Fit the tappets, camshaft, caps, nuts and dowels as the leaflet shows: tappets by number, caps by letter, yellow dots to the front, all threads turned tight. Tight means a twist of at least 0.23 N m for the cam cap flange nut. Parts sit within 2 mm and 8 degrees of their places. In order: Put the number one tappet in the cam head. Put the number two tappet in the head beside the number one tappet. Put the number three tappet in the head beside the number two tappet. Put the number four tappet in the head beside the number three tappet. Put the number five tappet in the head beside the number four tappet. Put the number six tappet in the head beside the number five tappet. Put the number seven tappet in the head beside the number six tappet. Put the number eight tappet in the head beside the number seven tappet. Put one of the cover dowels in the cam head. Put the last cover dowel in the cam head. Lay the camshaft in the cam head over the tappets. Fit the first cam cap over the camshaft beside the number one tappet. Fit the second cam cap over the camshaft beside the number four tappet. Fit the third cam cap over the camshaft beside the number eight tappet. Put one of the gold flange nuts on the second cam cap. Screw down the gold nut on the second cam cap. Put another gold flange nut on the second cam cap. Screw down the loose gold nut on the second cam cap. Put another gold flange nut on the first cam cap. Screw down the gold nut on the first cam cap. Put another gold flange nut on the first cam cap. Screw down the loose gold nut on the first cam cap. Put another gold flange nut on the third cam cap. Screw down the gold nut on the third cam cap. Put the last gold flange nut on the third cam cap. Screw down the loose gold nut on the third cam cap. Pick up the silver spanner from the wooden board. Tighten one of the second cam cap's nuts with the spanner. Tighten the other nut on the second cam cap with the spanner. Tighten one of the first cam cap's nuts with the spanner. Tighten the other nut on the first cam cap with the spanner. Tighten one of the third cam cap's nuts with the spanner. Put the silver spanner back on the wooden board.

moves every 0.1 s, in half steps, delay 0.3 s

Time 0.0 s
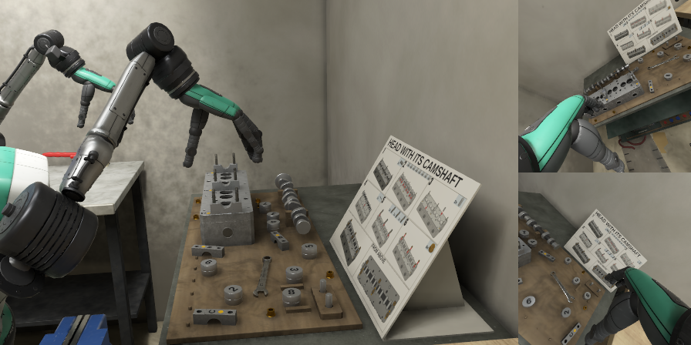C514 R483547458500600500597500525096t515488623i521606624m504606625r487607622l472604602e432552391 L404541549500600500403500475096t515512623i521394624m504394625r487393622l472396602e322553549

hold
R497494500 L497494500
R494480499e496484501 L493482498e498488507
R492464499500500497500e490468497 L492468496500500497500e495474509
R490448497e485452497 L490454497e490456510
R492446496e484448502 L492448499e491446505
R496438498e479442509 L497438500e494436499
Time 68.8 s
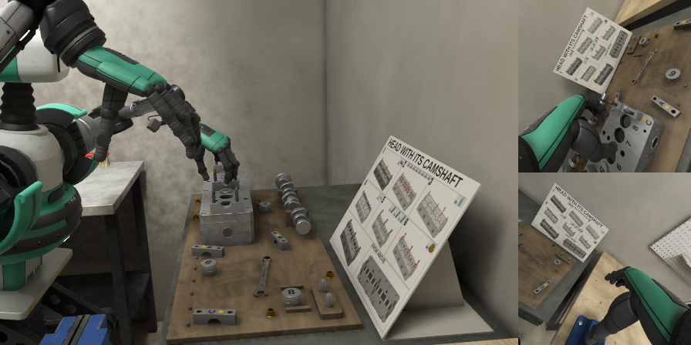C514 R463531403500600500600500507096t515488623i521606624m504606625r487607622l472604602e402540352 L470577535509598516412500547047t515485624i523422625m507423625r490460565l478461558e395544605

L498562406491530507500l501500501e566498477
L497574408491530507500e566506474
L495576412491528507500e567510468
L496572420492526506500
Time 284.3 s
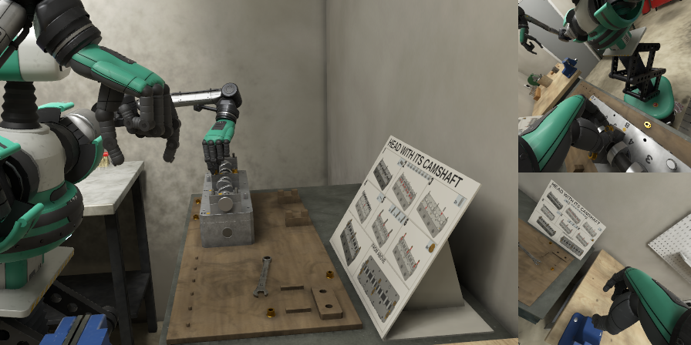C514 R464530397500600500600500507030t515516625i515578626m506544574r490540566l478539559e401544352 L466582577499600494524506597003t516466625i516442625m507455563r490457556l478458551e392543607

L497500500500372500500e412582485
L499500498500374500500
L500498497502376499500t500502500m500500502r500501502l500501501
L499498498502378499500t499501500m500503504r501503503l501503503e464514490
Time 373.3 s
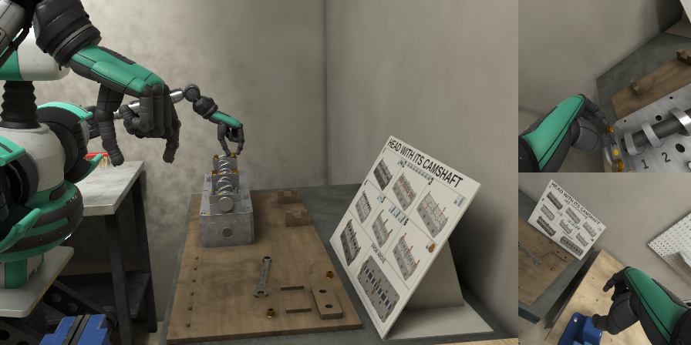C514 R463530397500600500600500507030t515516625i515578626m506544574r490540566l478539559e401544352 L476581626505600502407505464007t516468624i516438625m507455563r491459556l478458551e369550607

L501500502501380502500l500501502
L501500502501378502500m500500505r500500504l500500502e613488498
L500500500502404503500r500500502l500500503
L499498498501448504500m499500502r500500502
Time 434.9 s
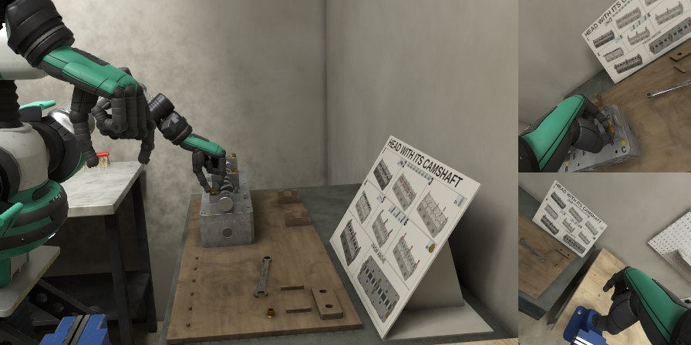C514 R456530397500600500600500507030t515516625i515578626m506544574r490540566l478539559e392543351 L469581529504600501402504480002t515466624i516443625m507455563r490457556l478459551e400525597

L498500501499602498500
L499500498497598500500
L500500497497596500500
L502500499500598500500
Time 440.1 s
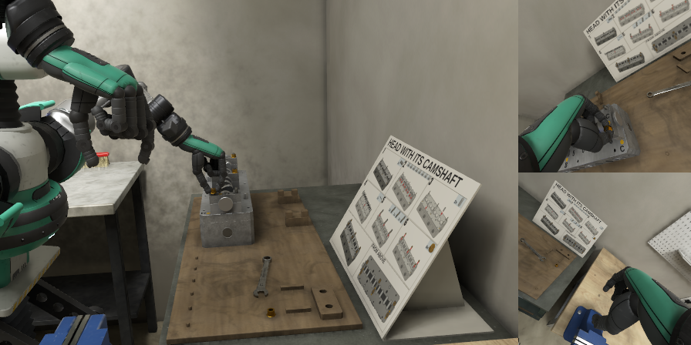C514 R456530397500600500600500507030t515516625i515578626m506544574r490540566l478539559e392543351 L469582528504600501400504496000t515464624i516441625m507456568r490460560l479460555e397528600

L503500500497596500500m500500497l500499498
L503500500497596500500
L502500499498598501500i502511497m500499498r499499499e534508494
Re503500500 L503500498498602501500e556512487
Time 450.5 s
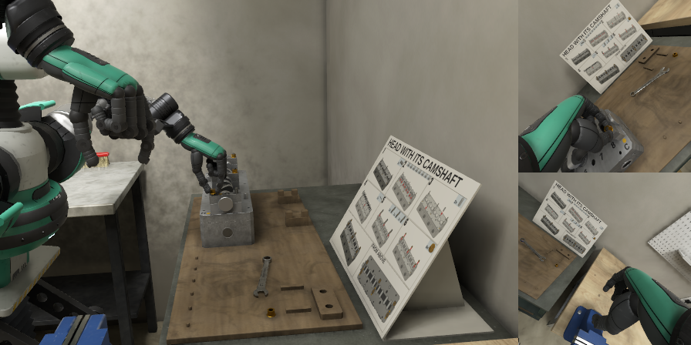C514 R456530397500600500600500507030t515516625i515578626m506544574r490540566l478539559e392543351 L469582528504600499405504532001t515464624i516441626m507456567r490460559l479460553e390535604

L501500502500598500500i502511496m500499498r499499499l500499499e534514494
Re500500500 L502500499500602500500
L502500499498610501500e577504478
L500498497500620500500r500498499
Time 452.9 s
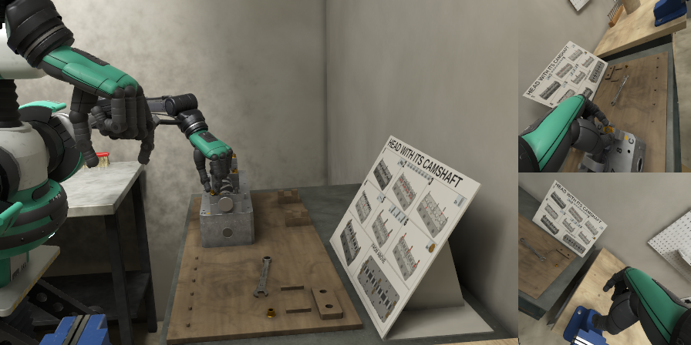C514 R456530397500600500600500507030t515516625i515578626m506544574r490540566l478539559e392543351 L469581528504600497416505554008t516469625i516438625m507455566r490457559l478459553e389540605

L502498499502382499500m500500502r500500502l501501503
L503498500504376499500m500500502r500500502e613422427
L503498500503372500500m500500502r500500502l500500502
L502498499506372501500m500500502r500501502e606430395
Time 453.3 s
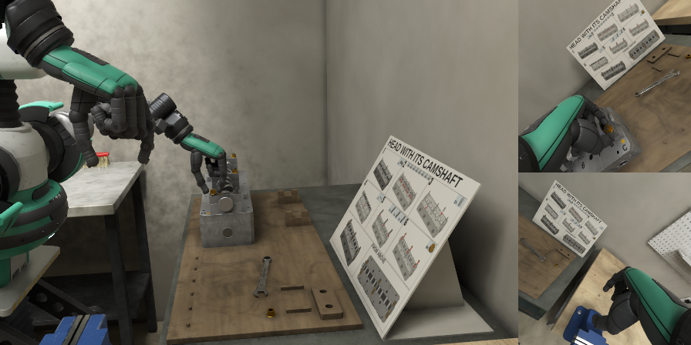C514 R456530397500600500600500507030t515516625i515578626m506544574r490540566l478539559e392543351 L469581528504600499402504482008t515469625i515437625m506456570r490459563l479461557e401532600

L499500498504372502500m500500502e579414380
L500496500506390501500r500501501l500500501e547410388
L500494503504434499500m500500502
hold
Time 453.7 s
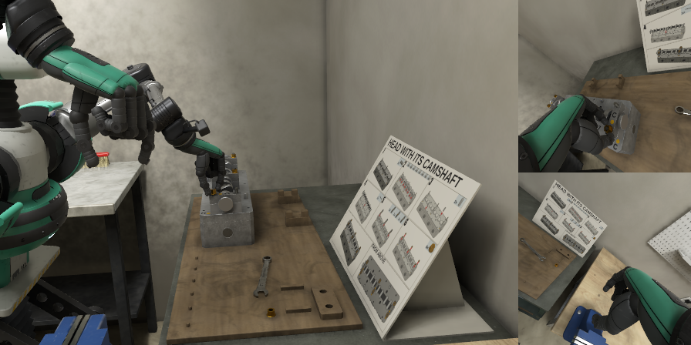C514 R456530397500600500600500507030t515516625i515578626m506544574r490540566l478539559e392543351 L469582528502600502452503413008t515469625i515437625m506456572r490459565l479461559e420518580

L500498503m500501501
hold
Lt500495500i501504500
L500500500t500494500i501505500
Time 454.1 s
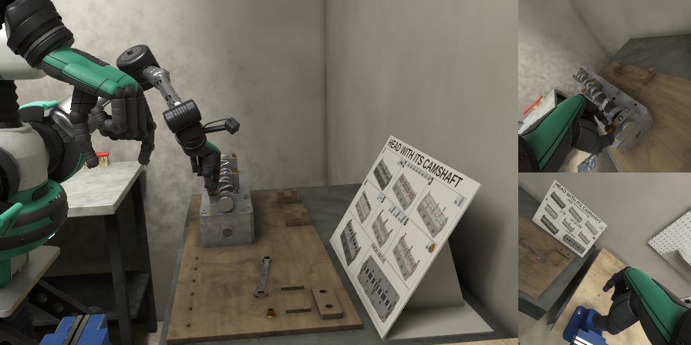C514 R456530397500600500600500507030t515516625i515578626m506544574r490540566l478539559e392543351 L469581529501600504479504402007t515469625i515437625m507456574r490460566l478461559e423511572

Lt500494500i501505500
L498502501t500497499i500502499
L498504501500518500500t501493497i501507497m500500499r500500499l501499499e491496507
L500504503500562500500t501488496i501511496m500500497r500500497l501500497
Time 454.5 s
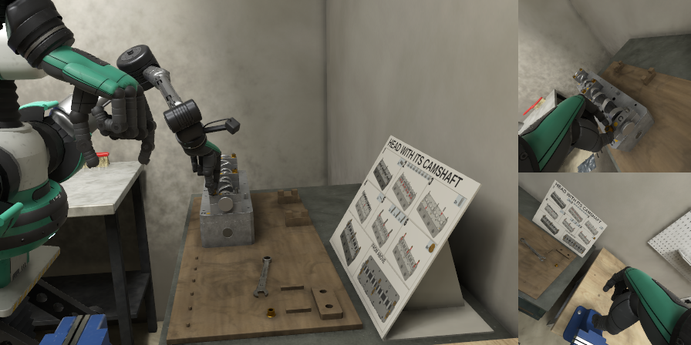C514 R456530396500600500600500507030t515516625i515578626m506544574r490540566l478539559e392543351 L469581528501600505479505402003t515466625i516440626m507457574r490460566l478461559e423511572

L500500503500604500500t501487495i502512496l501500497e438512573
L500500503500624500500t501487496m500500497r500500497l501500497
L498500501500628500500m500500497r500500497l501499497
L498500501500628500500m500500497r500500497
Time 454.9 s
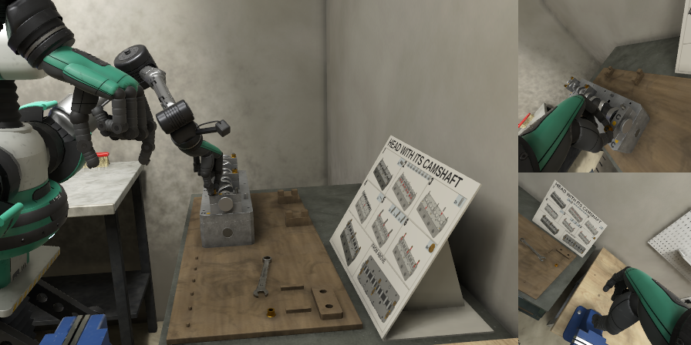C514 R456530396500600500600500507030t515516625i515578626m506544574r490540566l478539559e392543351 L469582528502600504444504417001t516465624i516442625m507456572r490460564l479461557e417512579

L501500502499624498500m500500497r500500497l500500498
L501500502499614498500m500500497r500499497l500500498
L501500502499606498500
L503500500497600500500t500488496m500500497r500499498l500499498
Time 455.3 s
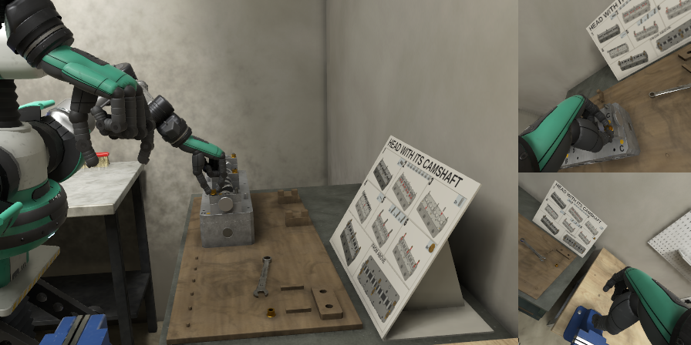C514 R456530397500600500600500507030t515516625i515578626m506544574r490540566l478539559e392543351 L469582528504600501400504491000t516464624i516441625m507456568r490460560l479460554e398527599

L503500500497598500500
L503500500497596500500
L502500499498598501500m500499498r499499499l500499499e529508495
L502500499498600501500e553512490
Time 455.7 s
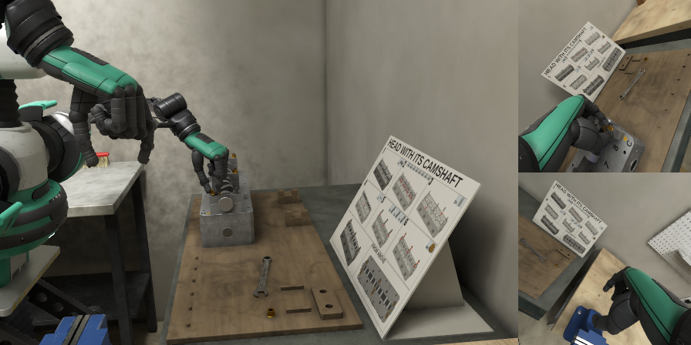C514 R456530397500600500600500507030t515516625i515578626m506544574r490540566l478539559e392543351 L469582529504600498419505559001t516464624i516441625m507456565r490459557l479460552e389537605

L502500499498608501500
L502500499498618501500r500498499
L500500497498626501500
L502500496498628501500e609490438
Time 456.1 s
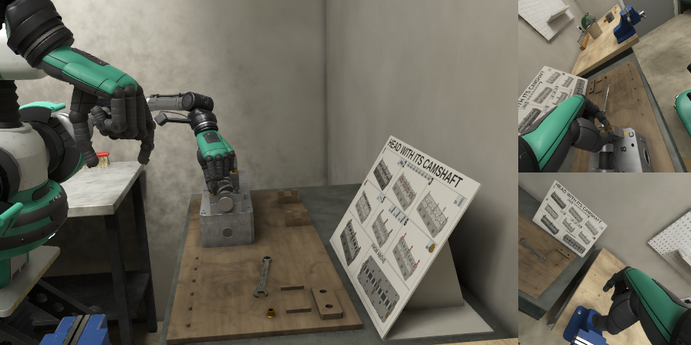C514 R456530397500600500600500507030t515516625i515578626m506544574r490540566l478539559e392543351 L469582529501600496486505599001t516464624i516441625m507455563r490458556l478459551e397539602

L501500494500598503500
L499498496500550503500
hold
hold
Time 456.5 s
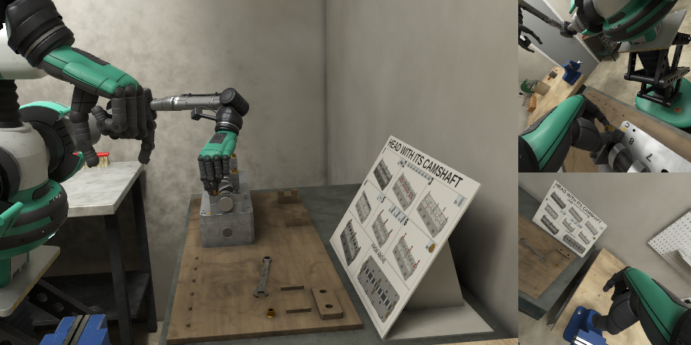C514 R456530397500600500600500507030t515516625i515578626m506544574r490540566l478539559e392543351 L469582529498600495554505584001t517465624i516442625m507455563r490457556l478459551e416538592

L498500497501492502500i501510497
L499498498503450500500t499494498i500505498
L499496498503404500500t501500500i500499500e421502551
L497496500500378500500t500501500
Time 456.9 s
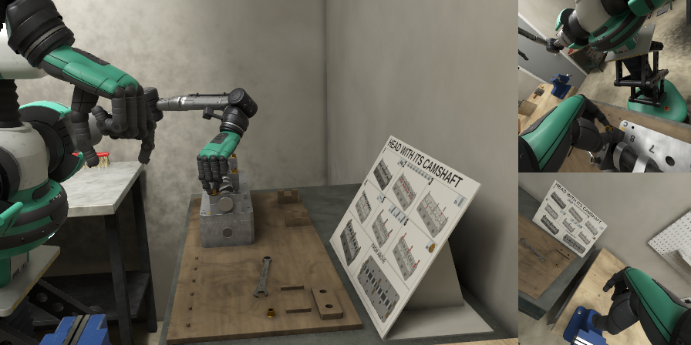C514 R456530397500600500600500507030t515516625i515578626m506544574r490540566l478539559e392543351 L469582529497600495557506582001t517465624i516442625m507455563r490457556l478459551e417538591

L497496500497374500500t500501500i500498500
L497498500497382500500t501501500i500498500
L499498498500392500500
L500500500500398500500
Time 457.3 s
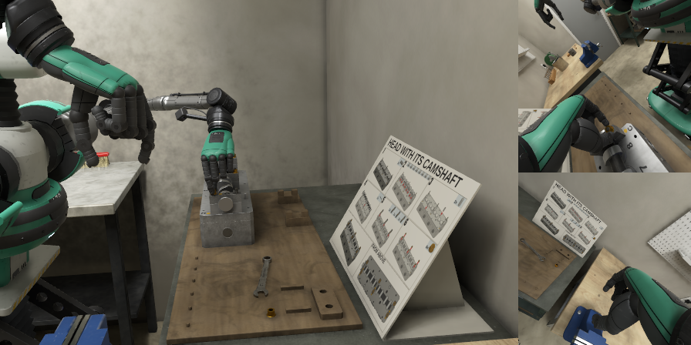C514 R456530397500600500600500507030t515516625i515578626m506544574r490540566l478539559e392542351 L469582529501600495486505599005t516468625i516440625m507455563r490457556l478459551e400539601

L500500500500400500500t499501500m500501505r500502504l500500503
L500498500500402497500i499499500m500501504r500501503l500501503e492490499
L500498500502400499500
L500498500502396499500t499501499m500502504r500503504l501502505
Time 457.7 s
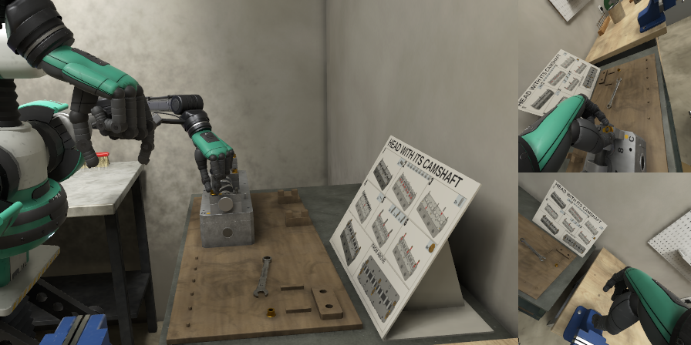C514 R456530396500600500600500507030t515516625i515578626m506544574r490540566l478539559e392542351 L469581528503600496424505565006t517468625i516438625m507456564r490457557l478459551e389541605

L502500499503388500500m500502504r500503504l500500503e577448468
L502500499503380500500t499500500m500501504r500502504l500500503e601426444
L503500500503374500500l500500502
L503498500504372499500m499500502r500500502
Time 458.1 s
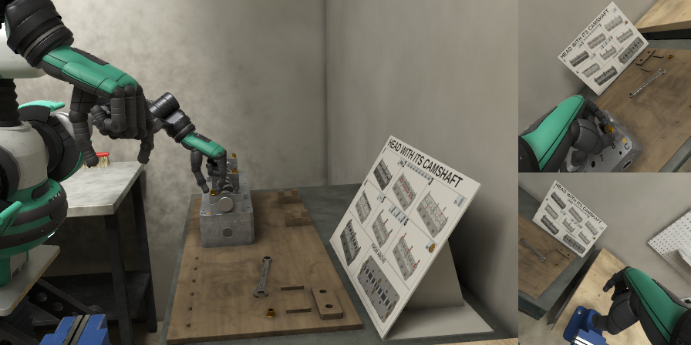C514 R456530397500600500600500507030t515516625i515578626m506544574r490540566l478539559e392543351 L469581528504600499400504499006t516469624i515437625m507458569r490461562l478460556e397535602

L499498498504372502500m499499502e603432392
L499498498504372502500r500499501l501500501e574408380
L500496500506398501500r500499501e540412395
L500496500506444501500m500499501r500499501
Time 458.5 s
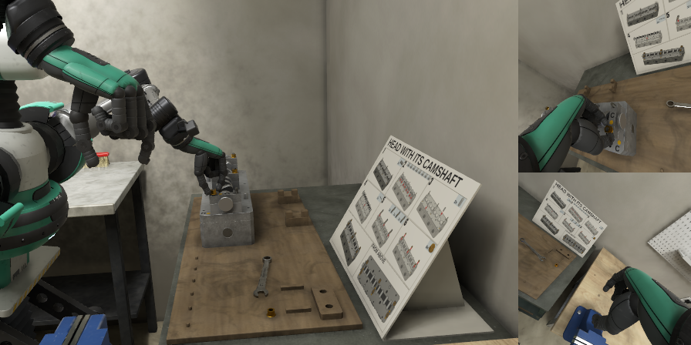C514 R456530397500600500600500507030t515516625i515578626m506544574r490540566l478539559e392543351 L469582528503600502437503422006t515469624i515437625m506458572r490461565l478460558e418522585

L498496501m500499501
Lm500499501
hold
L500500500500500500500
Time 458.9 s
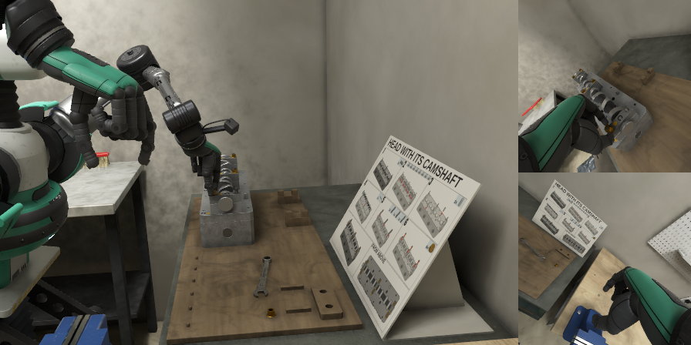C514 R456530396500600500600500507030t515516625i515578626m506544574r490540566l478539559e392543351 L469582528501600505479505402007t515469624i515437625m506457573r490460566l479460559e423511572

Lt500497500i500502500
L500500500t499495500i500504500
Lt499495500
L500502503t500495500i500502500
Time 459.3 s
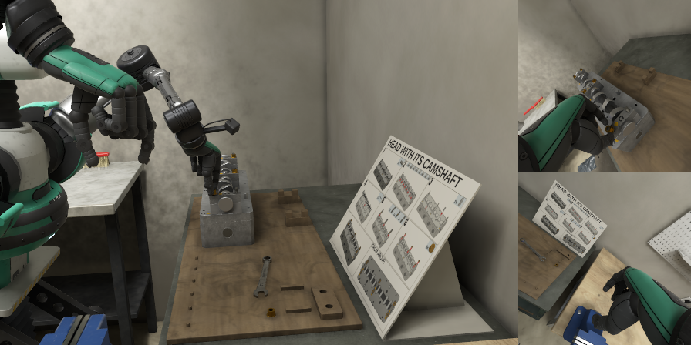C514 R456530396500600500600500507030t515516625i515578626m506544574r490540566l478539559e392543351 L469582528501600505479505402006t515468625i515438625m506457574r490460566l479460559e423511572

L500502500500508500500t501497499i501503499
L500502500500548500500t501492497i501507498m500500498r500500498l500500499e475500530
L501502502500594500500t502487495i502511496m500500497r500500497l500500497
L498500504500622500500i502512496m500500497r500500497e420524593
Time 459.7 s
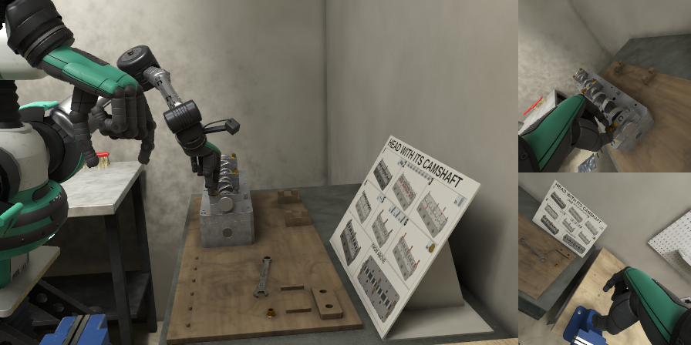C514 R456530396500600500600500507030t515516625i515578626m506544574r490540566l478539559e392543351 L469582529501600505477505403002t515465625i516440625m506456574r490460566l479460559e423512572

L498500504500626500500t501487496m500500497r500500497l501500498
L500500503500624500500m500500497r500500497l501499498
L501500502498622501500m500500497r500500497l500500498e395584589
L501500502497616500500m500500497r500500497l500500498
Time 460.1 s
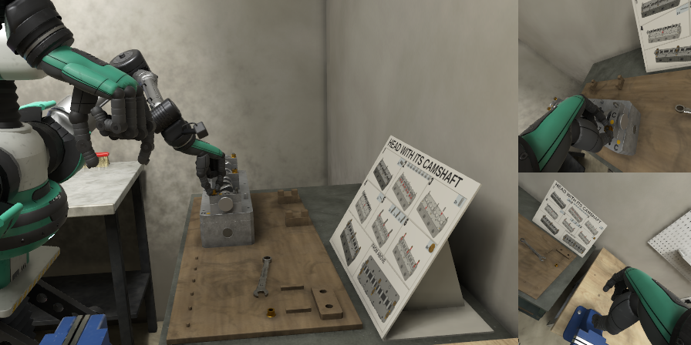C514 R456530396500600500600500507030t515516625i515578626m506544574r490540566l478539559e392543351 L469582529503600503417504444001t516464624i516441625m506456571r490460562l479460556e409516588

L500500500499608498500
L501500502499602498500m500500497r500499498l500499498
L503500500497598500500
L503500500496594501500t501488496m500500497r500499498l500499498
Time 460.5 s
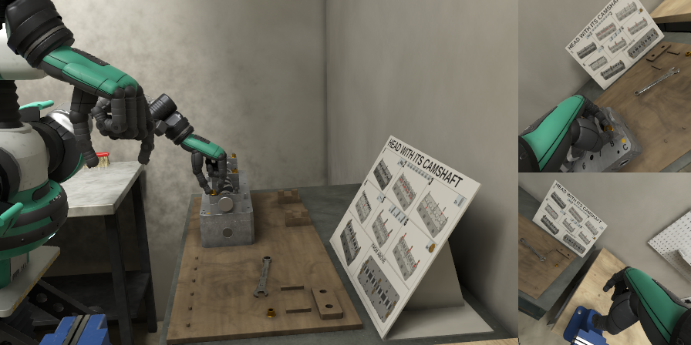C514 R456530397500600500600500507030t515516625i515578626m506544574r490540566l478539559e392543351 L469582528505600500405504530000t515464624i516441625m506456567r490460559l479460554e392532603

L503500500497596500500e520520500
L502500499498600501500e544518494
L502500499498604501500m500499499r499498499
L503500498497614502500
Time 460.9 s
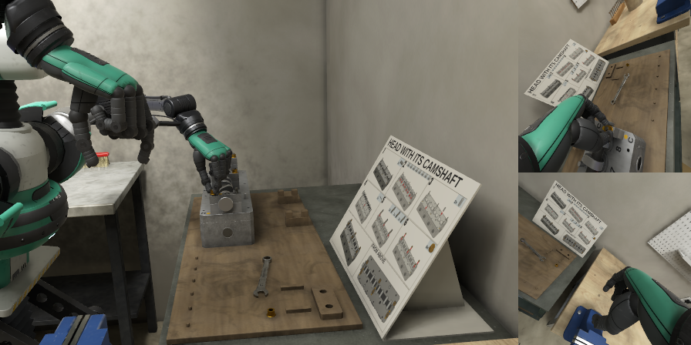C514 R456530397500600500600500507030t515516625i515578626m506544574r490540566l478539559e392543351 L469582529504600497444505583001t516464624i516441625m506456564r491459557l478459551e390538604

L502500496497622502500
L502500496500628503500
L499498496500614503500
L499498496500570503500
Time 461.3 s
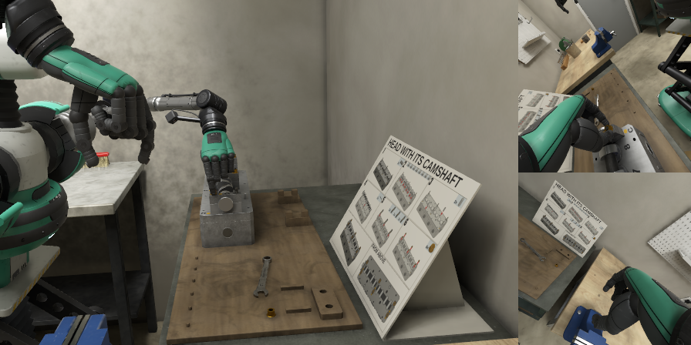C514 R456530397500600500600500507030t515516625i515578626m506544574r490540566l478539559e392543351 L469582529501600495509505599001t516464624i516441625m506455563r490458556l478459551e405539599

hold
L498498497500504503500
hold
hold
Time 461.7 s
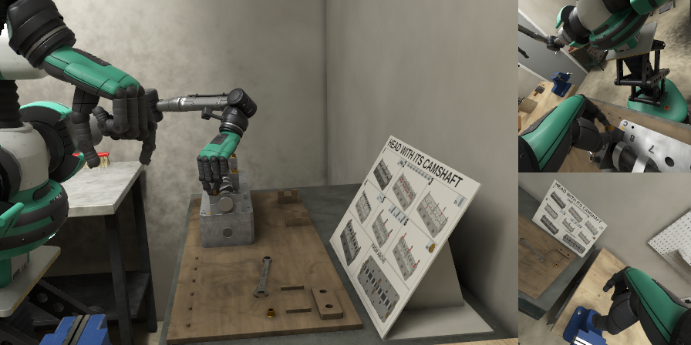C514 R456530396500600500600500507030t515516625i515578626m506544574r490540566l478539559e392543351 L469582529498600496558505581001t517464624i516441625m506455563r490458556l478459551e418539591

L499498498501450502500t500492498i501507498e462496527
L499496498500402500500t500498500i500502500
L497494500500374500500t500501500i500499500
L497496500499374498500i500498500e394510547
